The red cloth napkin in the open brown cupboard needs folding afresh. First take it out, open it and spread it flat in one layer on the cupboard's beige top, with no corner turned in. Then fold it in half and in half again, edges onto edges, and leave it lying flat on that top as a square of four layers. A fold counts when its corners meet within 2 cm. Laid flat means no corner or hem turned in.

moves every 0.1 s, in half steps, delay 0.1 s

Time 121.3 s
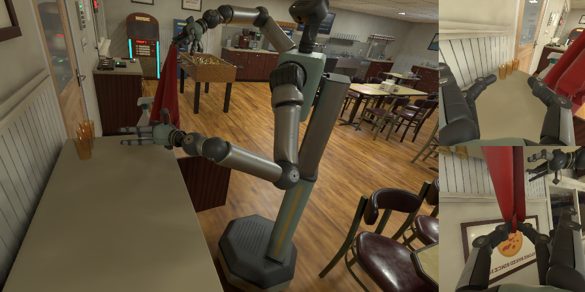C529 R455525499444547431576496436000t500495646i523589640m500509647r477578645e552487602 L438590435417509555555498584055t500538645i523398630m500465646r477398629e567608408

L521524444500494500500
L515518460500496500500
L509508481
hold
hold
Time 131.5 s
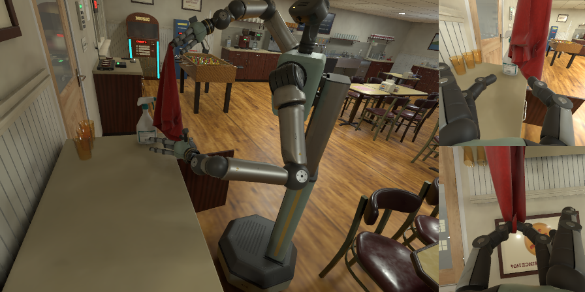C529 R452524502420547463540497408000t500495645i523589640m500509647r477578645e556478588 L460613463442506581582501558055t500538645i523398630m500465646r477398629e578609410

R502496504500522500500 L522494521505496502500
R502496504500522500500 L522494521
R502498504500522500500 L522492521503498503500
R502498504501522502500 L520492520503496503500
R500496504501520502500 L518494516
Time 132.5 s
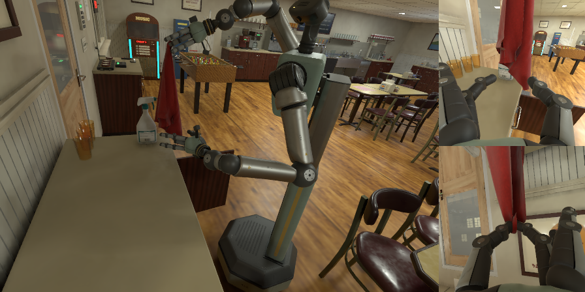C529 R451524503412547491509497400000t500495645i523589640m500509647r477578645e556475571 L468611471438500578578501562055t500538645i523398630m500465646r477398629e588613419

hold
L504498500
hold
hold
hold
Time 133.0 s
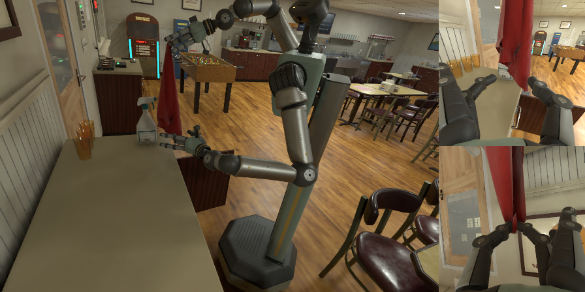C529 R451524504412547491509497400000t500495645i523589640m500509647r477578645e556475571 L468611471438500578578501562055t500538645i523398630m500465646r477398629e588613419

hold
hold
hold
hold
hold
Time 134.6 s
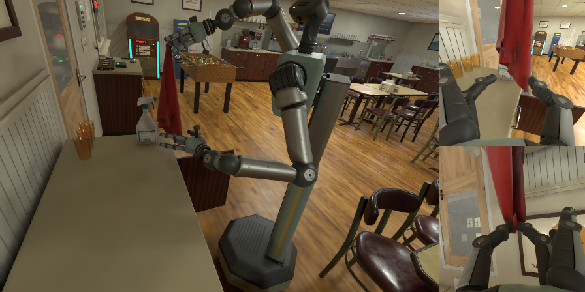C529 R451524504412547491509497400000t500495645i523589640m500509647r477578645e556475571 L468611471438500578578501562055t500538645i523398630m500465646r477398629e588613419

hold
hold
L493498514t500497500m500503500
L484498527t500495500m500505500
L476498535
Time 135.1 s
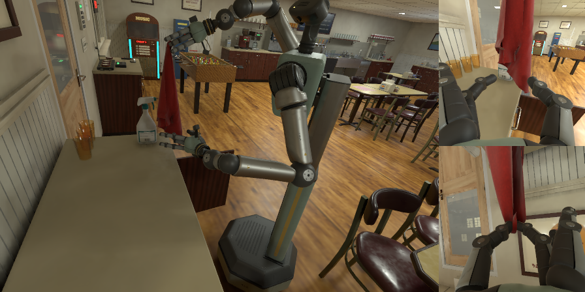C529 R451524503412547491509498400000t500495645i523589640m500509647r477578645e556475571 L466611473438500579579501562054t500537645i523398630m500466646r477398629e587613420

L476498535t500495500m500504500
L479498531t500495500m500505500
L484498527t500495500
L491496515t500499500m500501500
Lt500493499i500501500m500511498r500502502
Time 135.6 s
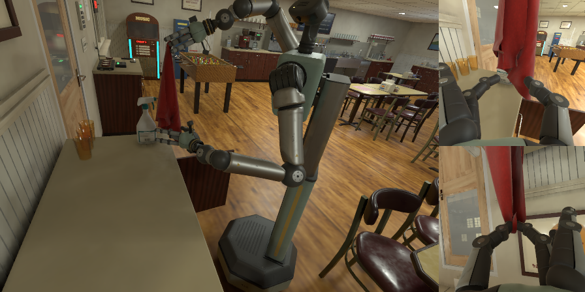C529 R451524504412547491509497400000t500495645i523589640m500509647r477578645e556475571 L460611481438500579579501562041t500530645i523398630m500472646r477398629e580616423

Lt500499500i500499499m500501500r500499500
Lt500495499i500499499m500506499r500501500
Lt500500501m500497501r500499499
Li500496497
Lm500497501r500496496
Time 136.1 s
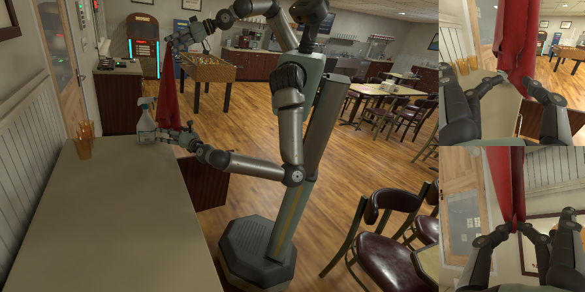C529 R451524503412547491509498400000t500495645i523589640m500509647r477578645e556475571 L460611480438500578578501562033t500527645i523400632m500476646r477400632e580617423

Li500498498r500497497
hold
L502498504t500497499m500502500r500498498
L497496512t500495499m500505500r500498498
L490492522t500492498i500502501m500511497r500499499
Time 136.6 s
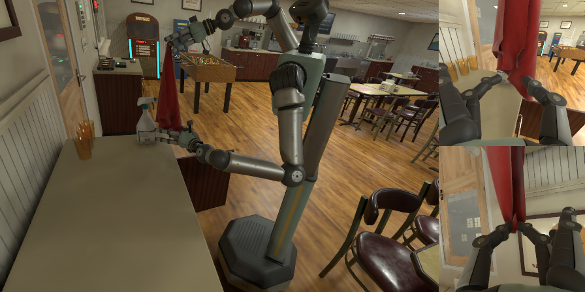C529 R451524503412547491509497400000t500495645i523589640m500509647r477578645e556475571 L460611481438500578578501562035t500527645i523398629m500475647r477400631e580617423

L485490526t500499500i500499500m500501500r500498498
L486490528t500499500m500502500
L486490528t500490497i500502502m500514496r500499499
L488490527t500500501i500499500m500499501r500497497
L489490525t500500501r500496496
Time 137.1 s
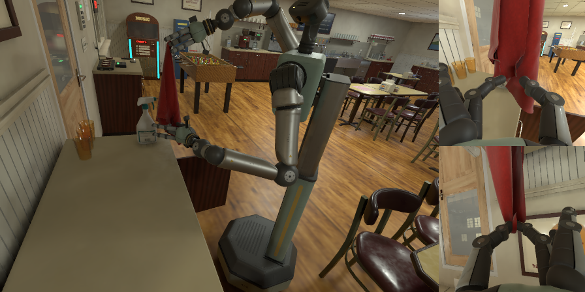C529 R451524504412547491509497400000t500495645i523589640m500509647r477578645e556475571 L455609488438500579579501562017t500520644i523399630m500486645r477401633e575619425

L490492522r500496496
L494494516
hold
Lt500501500
hold
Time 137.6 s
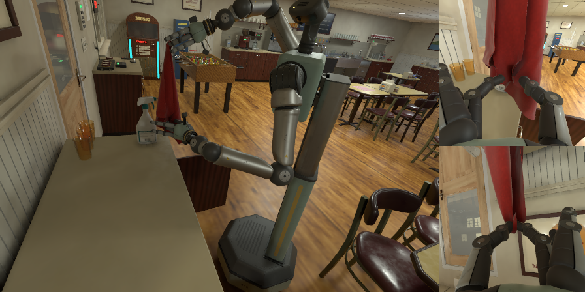C529 R451524504412547491509497400000t500495645i523589640m500509647r477578645e556475571 L453608492438500578578501562025t500522645i523397629m500479647r477401633e571620427

hold
hold
hold
hold
L502498499
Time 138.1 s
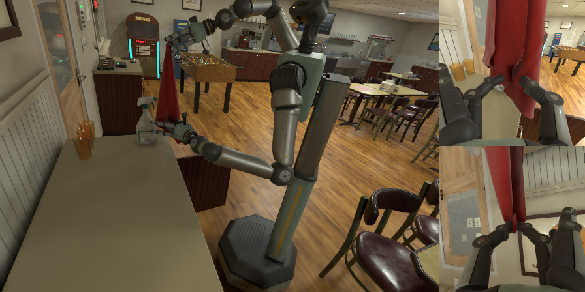C529 R451524504412547491509498400000t500495645i523589640m500509647r477578645e556475571 L453608492438500578578501562026t500523645i523397629m500479647r477402633e571620427

hold
hold
hold
hold
hold
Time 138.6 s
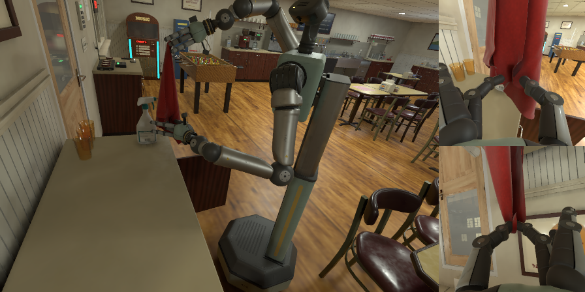C529 R451524504412547491509497400000t500495645i523589640m500509647r477578645e556475571 L453608491438500578578501562026t500523645i523397629m500479647r477402633e571620427

hold
hold
hold
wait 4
L495498509
L487498515
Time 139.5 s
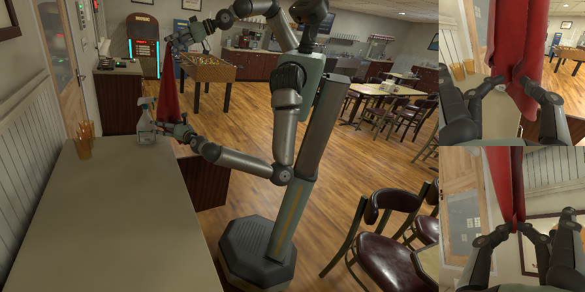C529 R451524504412547491509497400000t500495645i523589640m500509647r477578645e556475571 L453608491438500578578501562026t500523645i523397629m500479647r477402633e571620427

L483498516
L485498515
hold
hold
L504498500
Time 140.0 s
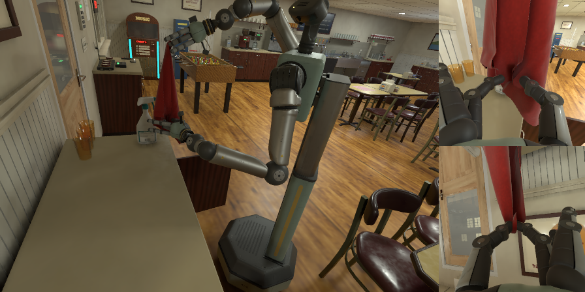C529 R451524504412547491509497400000t500495645i523589640m500509647r477578645e556475571 L449608495438500578578501562026t500523645i523397629m500479647r477402633e567621429

hold
hold
hold
hold
hold
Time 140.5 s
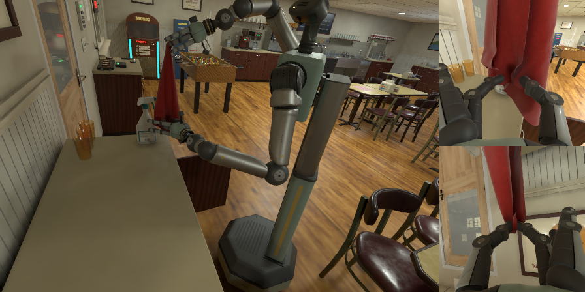C529 R451524504412547491509497400000t500495645i523589640m500509647r477578645e556475571 L449608495438500578578501562026t500523645i523397629m500479647r477402633e567621429

hold
hold
hold
hold
hold
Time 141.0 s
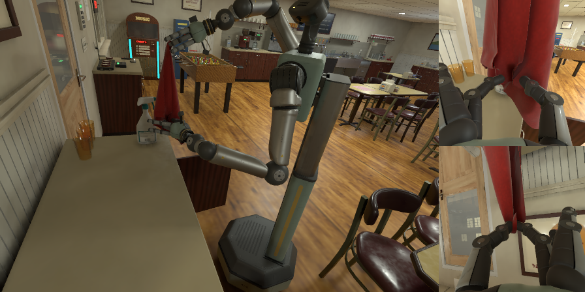C529 R451524504412547491509497400000t500495645i523589640m500509647r477578645e556475571 L449608495438500578578501562026t500523645i523397629m500479647r477402633e567621429

hold
hold
hold
hold
hold
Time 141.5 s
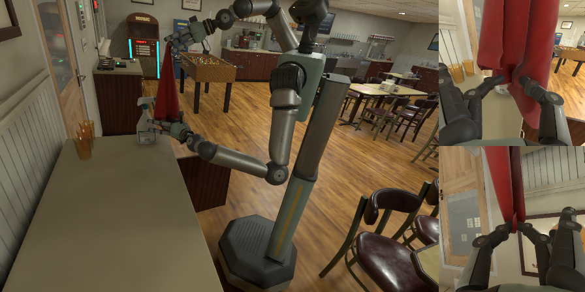C529 R451524504412547491509497400000t500495645i523589640m500509647r477578645e556475571 L449608495438500578578501562026t500523645i523397629m500479647r477402633e567621429

hold
hold
hold
hold
hold
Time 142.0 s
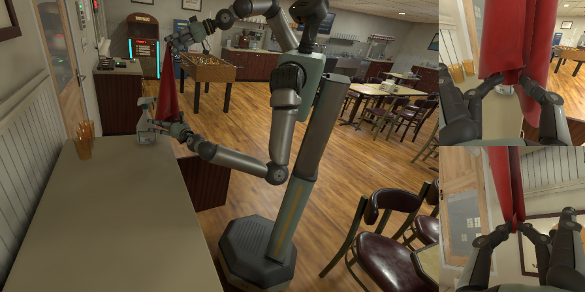C529 R451524504412547491509497400000t500495645i523589640m500509647r477578645e556475571 L449608495438500578578501562026t500523645i523397629m500479647r477402633e567621429

hold
hold
hold
hold
hold
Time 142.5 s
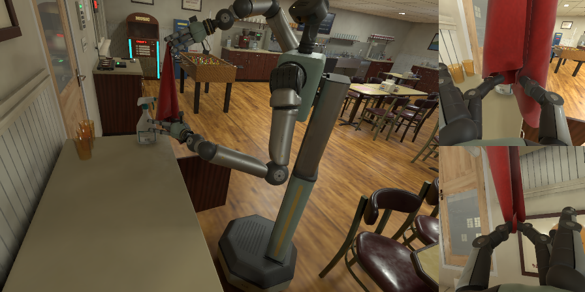C529 R451524504412547491509497400000t500495645i523589640m500509647r477578645e556475571 L449608495438500578578501562026t500523645i523397629m500479647r477402633e567621429

hold
hold
hold
hold
hold
hold
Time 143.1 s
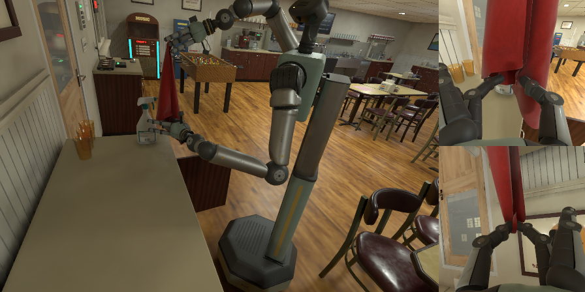C529 R451524504412547491509497400000t500495645i523589640m500509647r477578645e556475571 L449608495438500578578501562026t500523645i523397629m500479647r477402633e567621429

hold
Lt500498500m500502500
Lt500495500m500505500
hold
Lt500495500m500505500
Lt500495500m500505500
Lt500495500m500505500
Lt500495500m500505500
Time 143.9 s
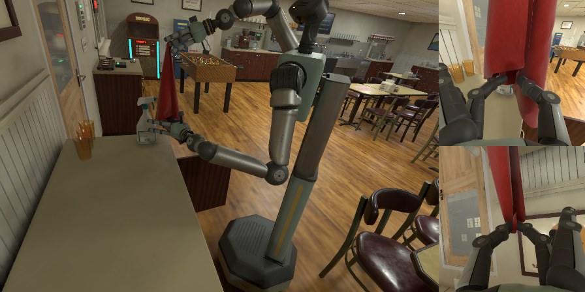C529 R451524504412547491509497400000t500495645i523589640m500509647r477578645e556475571 L449608495438500578578501562013t500516645i523397629m500486647r477402633e567621429

Lt500495500m500506500
Lt500495500m500506500
Lt500495500m500506500
Lt500495500m500506500
Lt500495500m500506500
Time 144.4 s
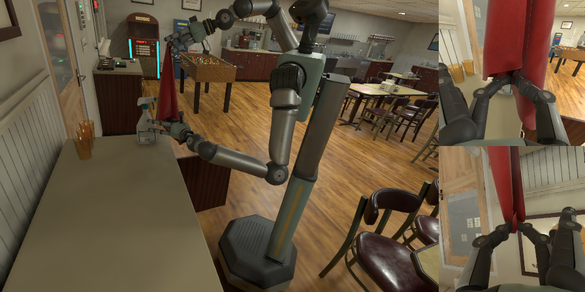C529 R451524504412547491509497400000t500495645i523589640m500509647r477578645e556475571 L449608495438500578578501562000t500510645i523397629m500493648r477402633e567621429

Lt500494499m500507499
Lt500495499m500505498
Lt500486493i500503502m500521489r500497498
Lt500475486i500506505m500536476r500501500
L507496490t500469480i500506505m500545465r500504503
L514492472i500506505r500506505
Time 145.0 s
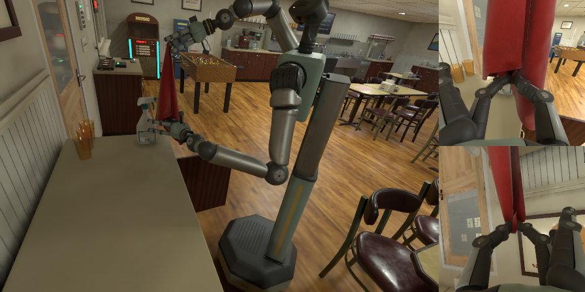C529 R451524504412547491509497400000t500495645i523589640m500509647r477578645e556475571 L449608494438500578578501562000t500509646i523401632m500493648r477402633e567621429

L520490456i500506505m500544466r500506505
L521488449i500507505r500507505
L520490452i500507504
L519490459i500507504
L512492473i500507504r500505503
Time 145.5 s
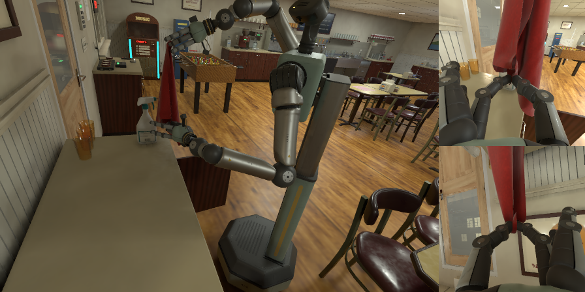C529 R451524503412547491509498400000t500495645i523589640m500509647r477578645e556475571 L453606482438500578578501562000t500508645i523411639m500493648r477411639e572618423

Lt500471482i500507504r500505503
L504498498i500507504r500505503
Li500506503
Li500505502r500503501
hold
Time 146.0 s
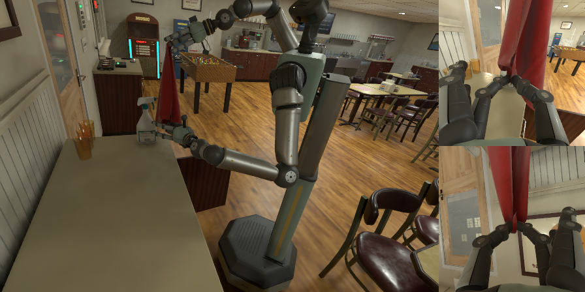C529 R451524504412547491509497400000t500495645i523589640m500509647r477578645e556475571 L454605480438500578578501562000t500508645i523420644m500493648r477416643e573617421

Lr500502501
Lr500504501
Lr500504502
hold
hold
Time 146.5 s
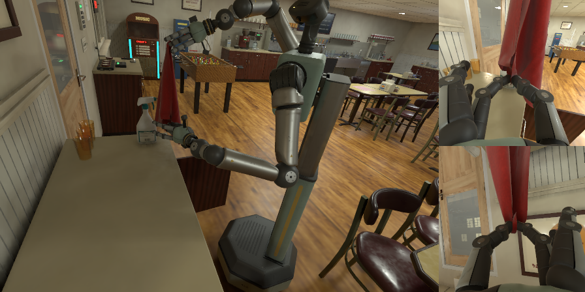C529 R451524504412547491509497400000t500495645i523589640m500509647r477578645e556475571 L454605480438500578578501562000t500508645i523422645m500493648r477421645e573617421

hold
Lr500501500
hold
hold
hold
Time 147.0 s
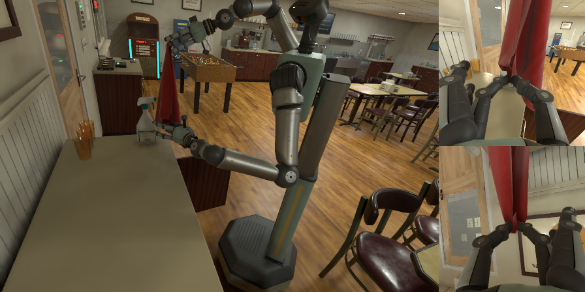C529 R451524504412547491509497400000t500495645i523589640m500509647r477578645e556475571 L454605480438500578578501562000t500508645i523422645m500493648r477423645e573617421

hold
hold
hold
hold
hold
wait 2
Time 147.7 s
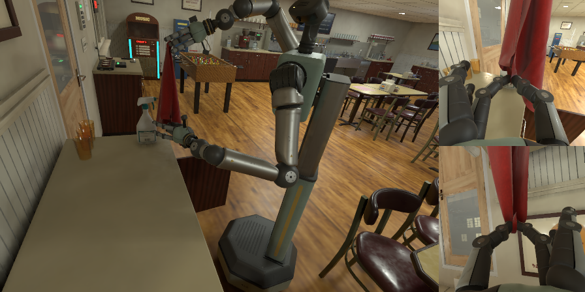C529 R451524504412547491509497400000t500495645i523589640m500509647r477578645e556475571 L454605480438500578578501562000t500508645i523422645m500493648r477423645e573617421

hold
hold
hold
hold
hold
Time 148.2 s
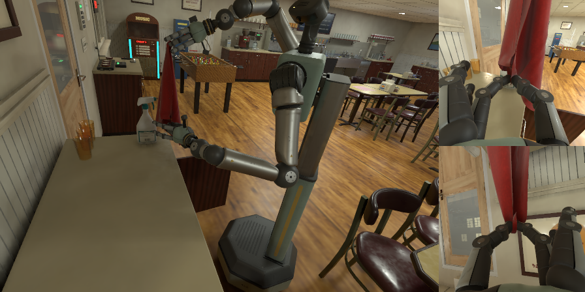C529 R451524504412547491509497400000t500495645i523589640m500509647r477578645e556475571 L454605480438500578578501562000t500508645i523422645m500493648r477423645e573617421

hold
hold
hold
hold
hold
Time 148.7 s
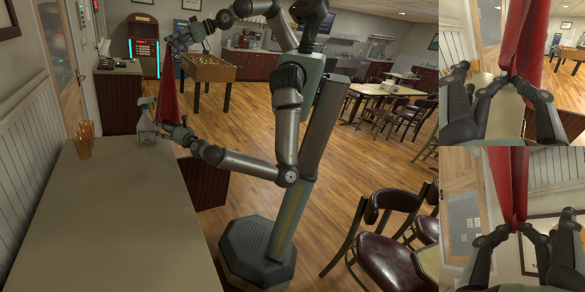C529 R451524504412547491509497400000t500495645i523589640m500509647r477578645e556475571 L454605480438500578578501562000t500508645i523422645m500493648r477423645e573617421

hold
hold
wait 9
L495490494493500503500
R504498500500498500500 L489484485484500509500
R505498498500496500500 L480476476475502513500
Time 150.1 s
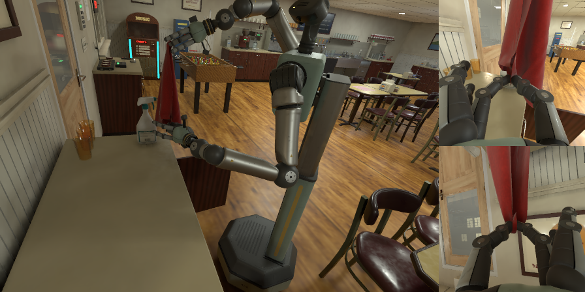C529 R451524504412547491509497400000t500495645i523589640m500509647r477578645e556475571 L453605479438501578578503562000t500508645i523422645m500493648r477423645e572616420

R505498498500496500500 L475470469471502518500
R505498498502496499500 L472468467469502518500
R505498496502496499500e503496497 L474468468467502519500
R506496495501496502500 L474466466465502520500
R507498497501494502500 L474468468467502519500
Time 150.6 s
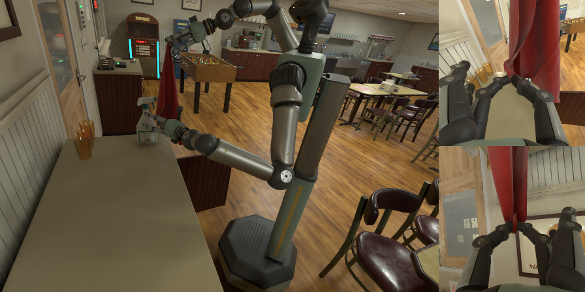C529 R451524502413547488513498401000t500495645i523589640m500509647r477578645e556474572 L446598471438513578577531556000t500507645i523422645m500493648r477423645e563609408

R507498497500494500500 L474468468467502519500
R507498497500494500500 L473468468466502517500
R506498495500492500500 L473468468466500517500
R506498495500492500500 L474466466467500519500m500545465
R508498494500492500500 L474466466467502519500
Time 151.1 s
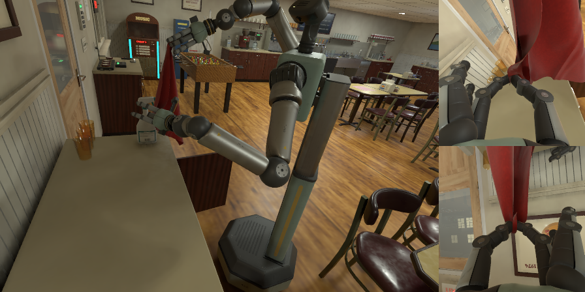C529 R452524501413547483518499402000t500495645i523589640m500509647r477578645e556474574 L438590462436526573570559540000t500507645i523422645m500493649r477423645e553597397

R509500491503492501500 L474468468467502519500
R507500492503492501500 L475468469467502519500
R507502492500492500500 L473468470465502520500
R508502494500492500500 L472468473465502520500
R507504492501492502500 L474466477466502517500
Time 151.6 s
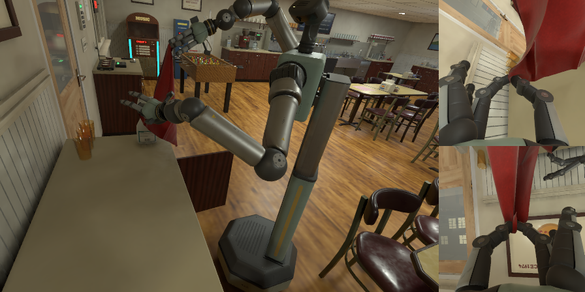C529 R453524498415547477526500403000t500495645i523589640m500509647r477578645e556475576 L430582452432536564558580517000t500507645i523422645m500493649r477423645e545585390

R509504491499490503500 L474466481465502516500
R511506491498492501500 L474466485465504514500
R511506491500492500500 L475464487464506512500
R508506490500492500500 L475464489464508512500
R508508490498492501500 L474464492464506512500
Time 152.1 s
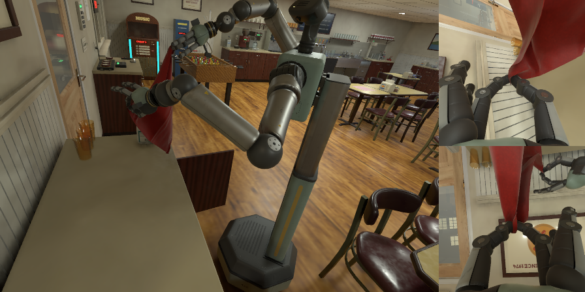C529 R455526495416547471533500406000t500495645i523589640m500509647r477578645e555476579 L422574447429546553547587487000t500507645i523422645m500493649r477423645e537571385

R508508490499490503500 L474464496465506509500
R509508491501490502500 L473462499463506510500
R509508491500492500500 L474462496464506512500
R511508491498492501500 L474462496464506512500
R510508489499492503500e496504500 L476464495464506512500
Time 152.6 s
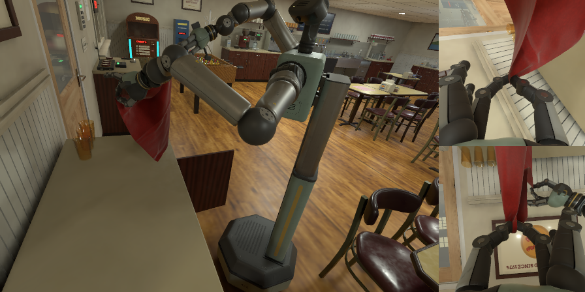C529 R456529492419546464541500409000t500495645i523589640m500509647r477578645e554478581 L414565445427555541536581455000t500506644i523422645m500493649r477423645e528552384

R510510489501492502500 L475464498463508510500
R510508489500492500500 L475464498465508509500
R509508491498492501500 L475464498464506512500
R507506492498492501500 L475466498464506512500
R507506492500494500500 L475464498464506512500
